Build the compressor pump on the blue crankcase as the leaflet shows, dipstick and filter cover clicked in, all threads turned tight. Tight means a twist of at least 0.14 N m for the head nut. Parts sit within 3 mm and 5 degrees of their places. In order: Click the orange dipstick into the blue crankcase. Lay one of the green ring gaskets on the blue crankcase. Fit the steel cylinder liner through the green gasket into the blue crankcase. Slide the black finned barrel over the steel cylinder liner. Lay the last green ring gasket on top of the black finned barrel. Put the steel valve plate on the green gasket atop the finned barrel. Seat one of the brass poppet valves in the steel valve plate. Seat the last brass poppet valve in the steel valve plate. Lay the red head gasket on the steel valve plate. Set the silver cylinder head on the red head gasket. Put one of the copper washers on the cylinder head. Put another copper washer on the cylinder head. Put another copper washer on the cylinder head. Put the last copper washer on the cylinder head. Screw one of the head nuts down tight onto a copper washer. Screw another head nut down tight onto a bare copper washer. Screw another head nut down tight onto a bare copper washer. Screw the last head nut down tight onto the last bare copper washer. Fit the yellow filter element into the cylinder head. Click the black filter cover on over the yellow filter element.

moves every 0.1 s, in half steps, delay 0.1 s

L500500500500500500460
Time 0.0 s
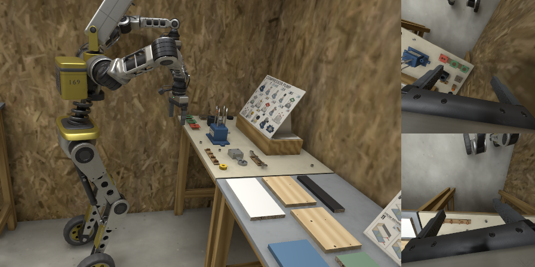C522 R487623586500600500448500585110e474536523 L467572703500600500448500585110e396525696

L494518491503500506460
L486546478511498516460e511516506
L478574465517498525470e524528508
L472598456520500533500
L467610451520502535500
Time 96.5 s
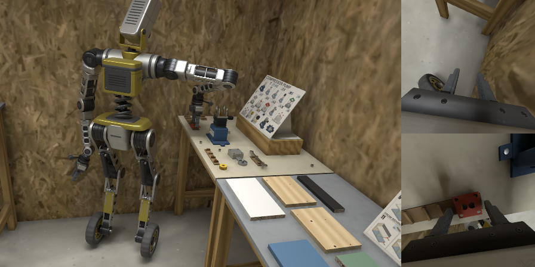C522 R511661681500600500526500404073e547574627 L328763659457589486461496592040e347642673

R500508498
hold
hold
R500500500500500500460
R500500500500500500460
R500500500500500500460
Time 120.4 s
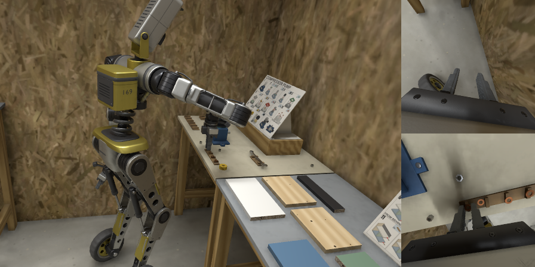C522 R530662600500600500525500403015e551591533 L373763645456589513521496598040e397642644

R502434512500510500500
R505414526500524500500
R507400539498538500500
R509394553498550500500e513460552
R511396565500562500500
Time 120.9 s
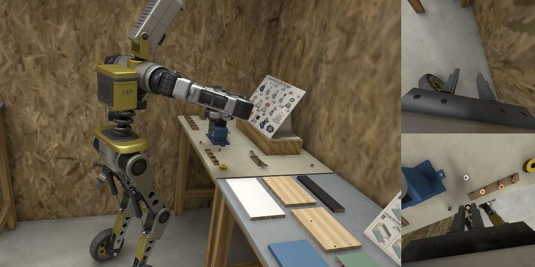C522 R531640607500600500502500400015e553585537 L373763645456589513521496598040e397642644

R514400577500572500500
R513408585500580500500
R516414593500584500500
R517434597500590500500
R518464600502596500500
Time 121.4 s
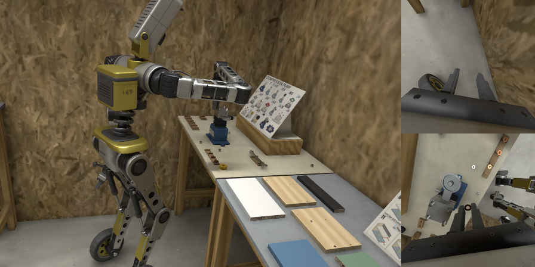C522 R535613630499600499434499425015e553575559 L373763645456589513521496598040e397642644

R516496591502584498500e473484576
R512518567502562498500
R507524539502538498500
R505516515500516500500
hold
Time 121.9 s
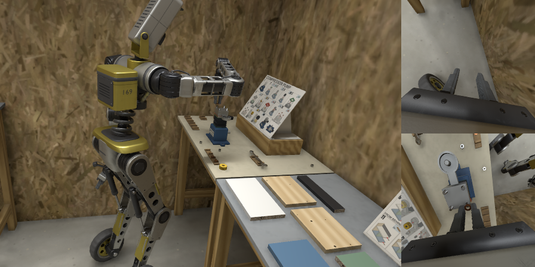C522 R538614648500600499403500475015e547572577 L373763645456589513521496598040e397642644

R502502500502500500500
hold
R500500498
hold
hold
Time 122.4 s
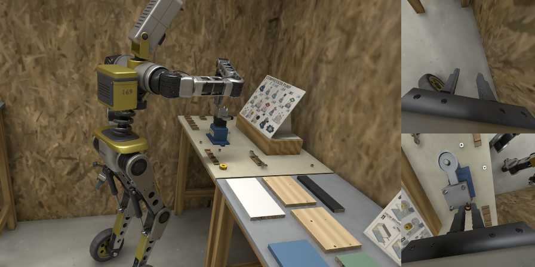C522 R538614648500600500403500475015e547572577 L373763645456589513521496598040e397642644

R500506502
R499512504
R498516502
R500516500
R500518500
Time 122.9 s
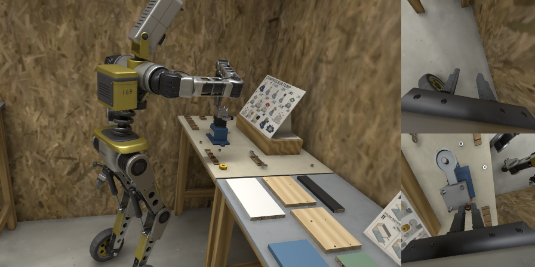C522 R538617648500600500403500475015e547573577 L373763645456589513521496598040e397642644

R500518500
R500512500
hold
hold
R500500500500500500510
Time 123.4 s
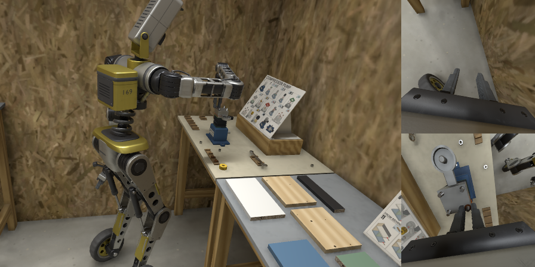C522 R538620648500600500403500475015e547575577 L373763645456589513521496598040e397642644

hold
hold
hold
R500496500
R500474500
R500450498
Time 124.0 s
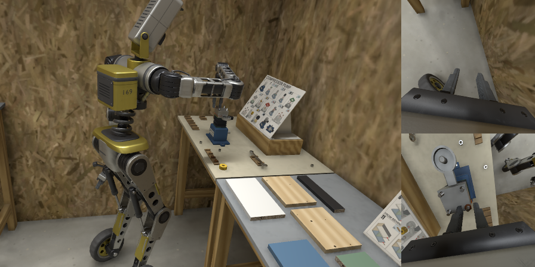C522 R538619648500600500403500475025e547575577 L373763645456589513521496598040e397642644

R497446480
R497458460
R495486436
R492514420e526510428
R490548410e524524417
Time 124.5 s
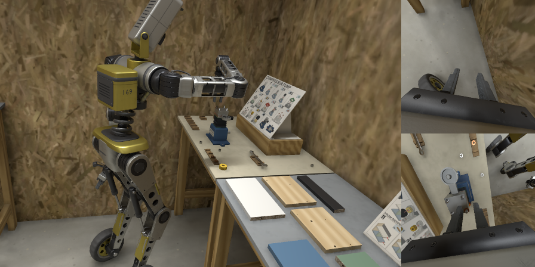C522 R537609637500600501403500475025e550571570 L373763645456589513521496598040e397642644

R492574408e519538409
R492588408498500500500e512540407
R490590410
R489592415
R492594420
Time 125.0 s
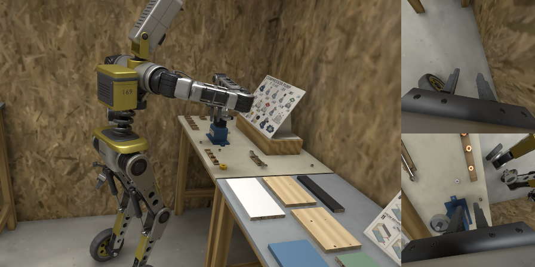C522 R534631612500600500403500475025e554580545 L373763645456589513521496598040e397642644

R493596426
R492594432
R495574448
R496550464
R499526482
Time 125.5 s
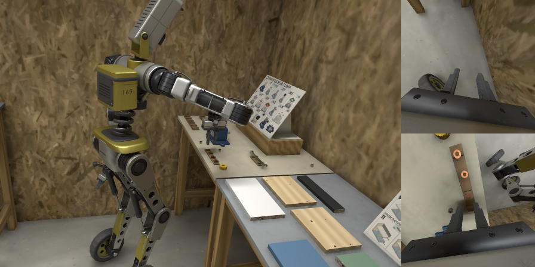C522 R532654595500600500403500475025e551588526 L373763645456589513521496598040e397642644

hold
R500500500
hold
R500504500
R500520502
R498538502
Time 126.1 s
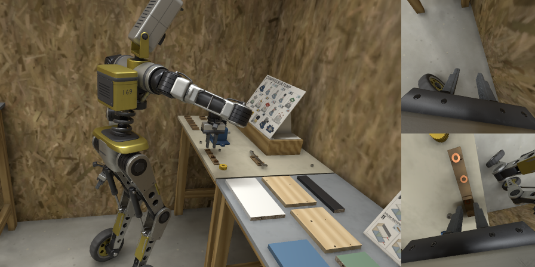C522 R532657593500600500403500475025e550589524 L373763645456589513521496598040e397642644

R500538502
R500526502
R500512500
hold
hold
R500502500500500500487
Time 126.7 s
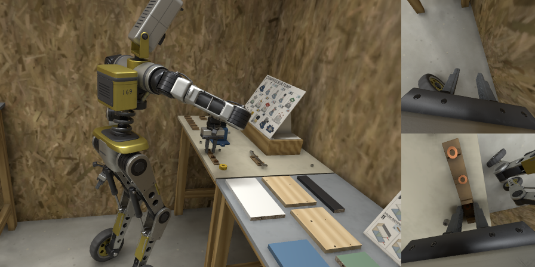C522 R532664594500600500403500475025e549592526 L373763645456589513521496598040e397642644

hold
hold
hold
R500490500
R500466500
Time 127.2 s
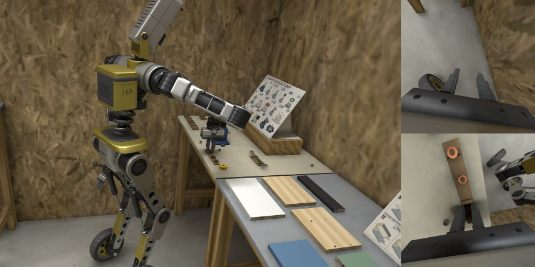C522 R532664594500600500403500475015e549592526 L373763645456589513521496598040e397642644

R502438510500490500500e509472506
R505422528500472500500
R508414543498456500500
R510406557498442500500
R512404567500432500500
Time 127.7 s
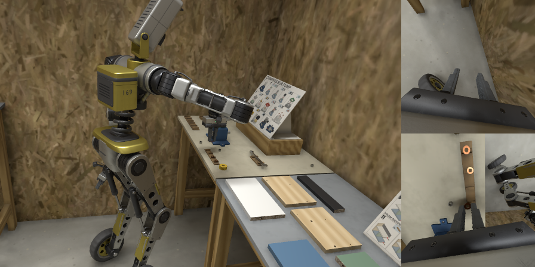C522 R533647599500600500410500457015e552586530 L373763645456589513521496598040e397642645

R513406573500424500500
R515408574500420500500
R514410579500418500500
R515424583500416500500e496460580
R515446585500412500500e490466579
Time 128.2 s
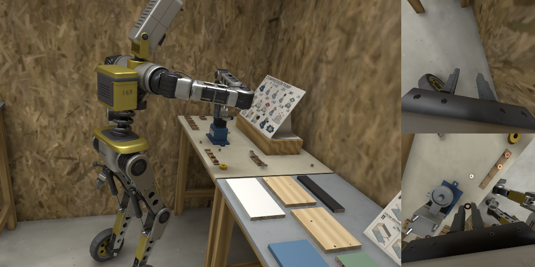C522 R537621619500600500462499408015e555576550 L373763645456589513521496598040e397642645

R513472575502420500500
R510494555502440500500
R508504533502464500500
R504506513502484498500
hold
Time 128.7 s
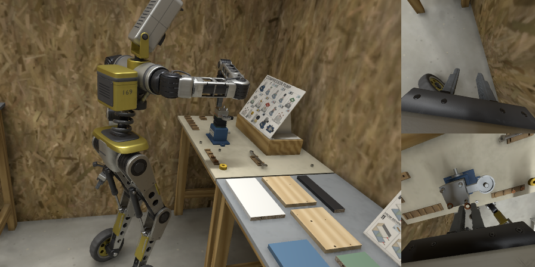C522 R540613636500600499523500403015e552571567 L373763645456589513521496598040e397642645

hold
hold
R500506500
R498512500
R498514500
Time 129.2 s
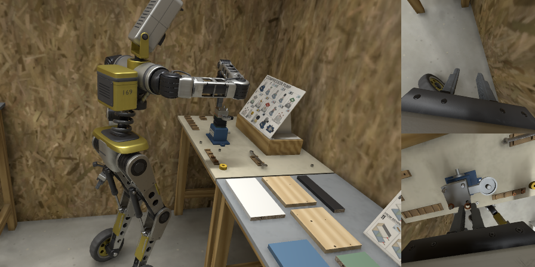C522 R540614637501600500525500403015e552572567 L373763645456589513521496598040e397642645

R500516500
R500520500
R500520500
R500512500
hold
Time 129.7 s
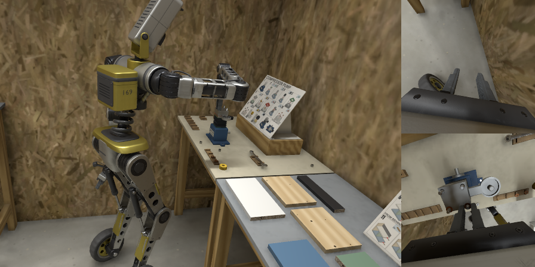C522 R540619637501600500525500403015e552574566 L373763645456589513521496598040e397642645

hold
R500500500500500500510
hold
hold
hold
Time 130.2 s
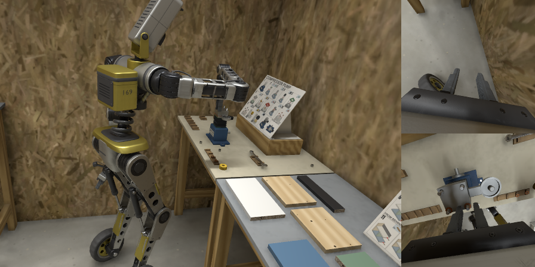C522 R540620637501600500525500403025e552574566 L373763645456589513521496598040e397642645

R500496500
R500474500
R499452496
R498448480
R497458458
R494484434
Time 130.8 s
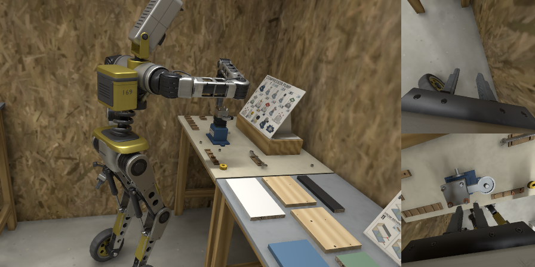C522 R540611635501600500525500403025e552571565 L373763645456589513521496598040e397642645

R494514418e514504420
R494548408
R492574406
R492588408
R493590412
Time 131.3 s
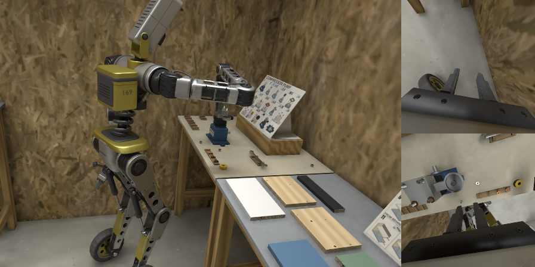C522 R538618613501600500525500403025e555574543 L373763645456589513521496598040e397642645

R493590412
R493592412
R493590416
R494582420
R495564436
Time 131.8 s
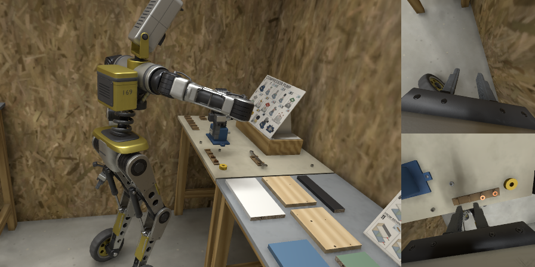C522 R536644588501600500525500403025e549582518 L373763645456589513521496598040e397642645

R496546456
R498524478
hold
hold
R500520500498502502500
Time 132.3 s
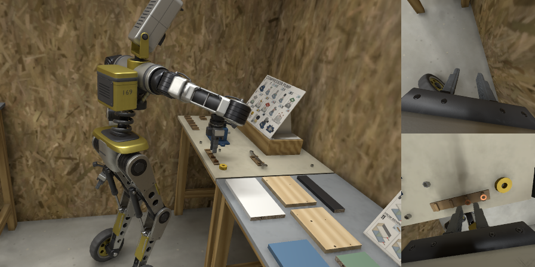C522 R535655578501600500525500403025e545582509 L373763645456589513521496598040e397642645

R500538500
R500536500
R500524502
R500512500
R500504500
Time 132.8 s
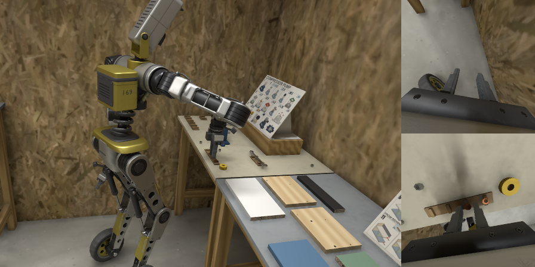C522 R535662578500600499524499403025e545584510 L373763645456589513521496598040e397642645

hold
hold
R500500500500500500487
hold
hold
hold
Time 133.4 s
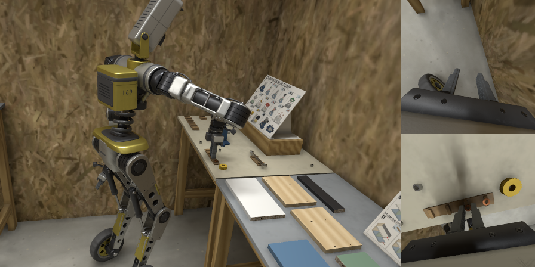C522 R535662578500600500524500403015e545585510 L373763645456589513521496598040e397642645

R500486500
R500462502
R505440515500506500500
R510428535500514500500e514482524
R514420556500520500500
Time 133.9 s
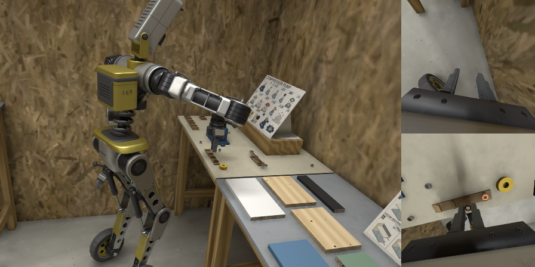C522 R535652580500600500521500402015e546583510 L373763645456589513521496598040e397642645

R519416572500524500500
R520414580500528500500
R523416583500530500500
R524418587500532500500
R524420589500532500500
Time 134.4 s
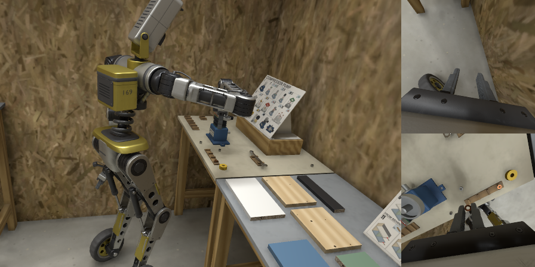C522 R541629601500600500496500400015e553579528 L373763645456589513521496598040e397642645

R524424589500532500500
R525430593500534500500e502466593
R526450599502536498500e495468596
R526478603502536498500e485482598
R526502591502532498500e482494584
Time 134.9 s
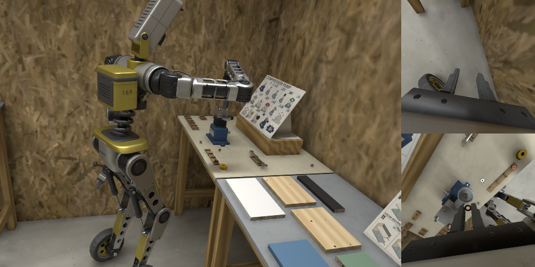C522 R548611627500600500463500407015e554571554 L373763645456589513521496598040e397642645

R520518566502524498500
R513520538502514500500
R505512515
hold
R500502498500500498500
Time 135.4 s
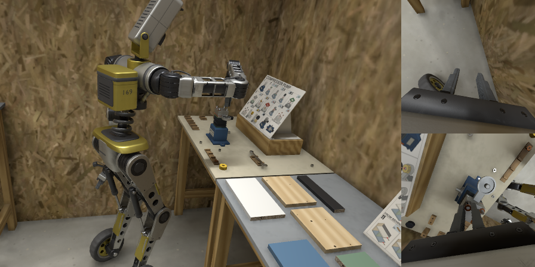C522 R552614640499600500449500414015e551571569 L373763645456589513521496598040e397642645

hold
hold
R502506500
R502512500
R502514500
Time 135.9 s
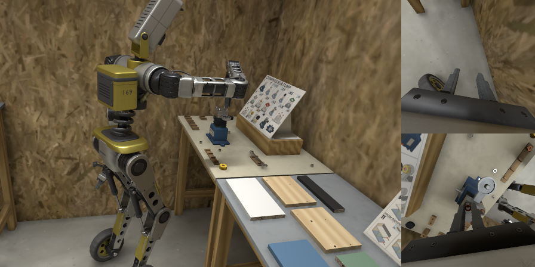C522 R552615640500600500449500414015e551572569 L373763645456589513521496598040e397642645

R500514500
R500518500
R500522500
R502514500
hold
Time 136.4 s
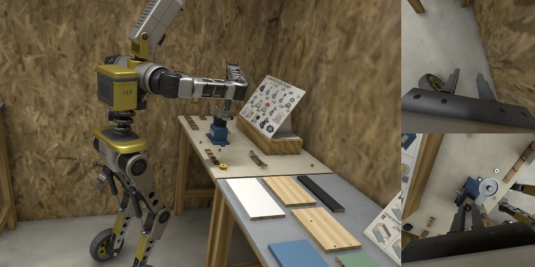C522 R552620640500600500449500414015e551574569 L373763645456589513521496598040e397642645

hold
hold
hold
R500500500500500500510
hold
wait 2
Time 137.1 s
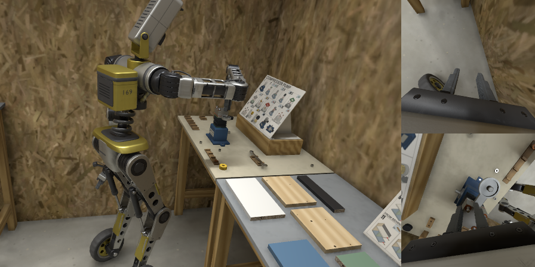C522 R552620640500600500449500414025e551574568 L373763645456589513521496598040e397642645

R500488500
R500462500
R496448491500498500500
R494454475500492500500
R491470447500484500500
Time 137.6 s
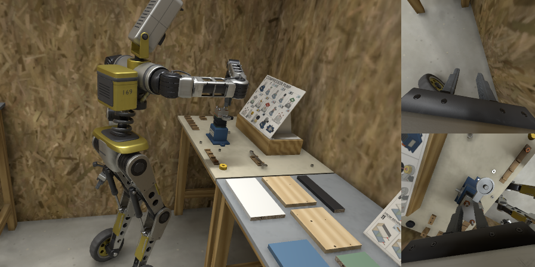C522 R551612638500600500450500413025e551571568 L373763645456589513521496598040e397642645

R488486421500476500500e519496424
R483512405500470502500e518506405
R482542400500468500500
R482566400498468500500
R483576402498468502500
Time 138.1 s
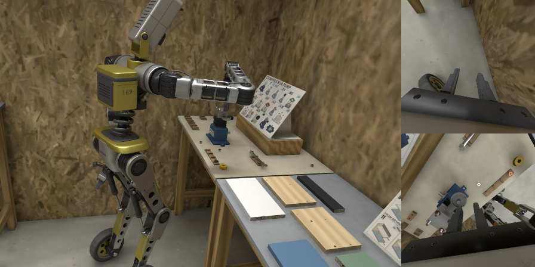C522 R547615615501600501474501403025e555572547 L373763645456589513521496598040e397642645

R483578405498470502500
R484580407500472500500
R484580407500472500500
R484578407498470500500
R484576409498470500500
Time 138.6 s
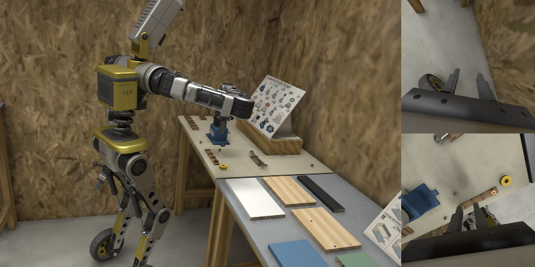C522 R543635591500600501499501400025e550579519 L373763645456589513521496598040e397642645

R484574411500472500500
R486564423500478500500
R490546445500484500500
R494528468500490500500
R498512486
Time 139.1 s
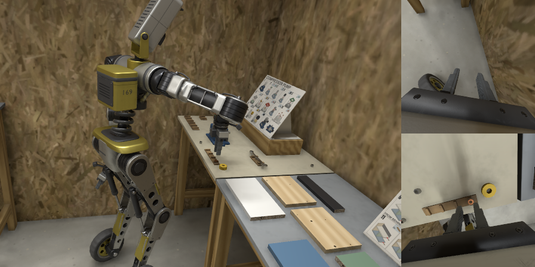C522 R539654569500600500524500403025e540577501 L373763645456589513521496598040e397642645

hold
hold
R500520500
R500538500
R500536500500498500500
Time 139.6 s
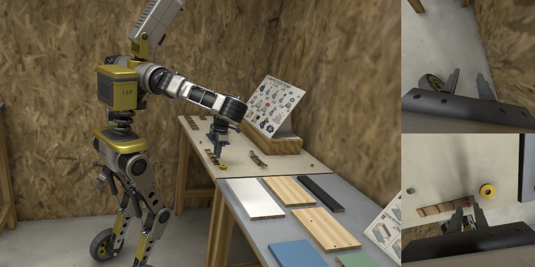C522 R539658568500600500525500403025e540578500 L373763645456589513521496598040e397642645

R500524498
R500512500500500500500
R500504500
hold
hold
R500500500500500500487
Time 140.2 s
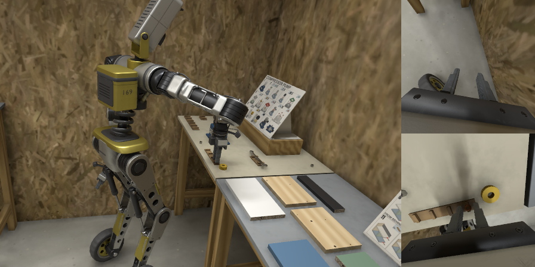C522 R539662568500600500525500403025e541580501 L373763645456589513521496598040e397642645

hold
hold
hold
R500486502
R500462502
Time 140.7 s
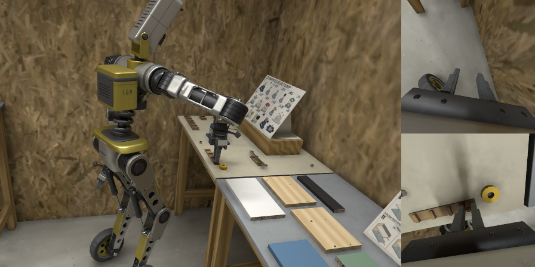C522 R538662568500600500525500403015e541580501 L373763645456589513521496598040e397642645

R503442516500504500500
R506432544500512500500
R508428570500518500500e534502553
R511422583498524500500
R512420591500526500500
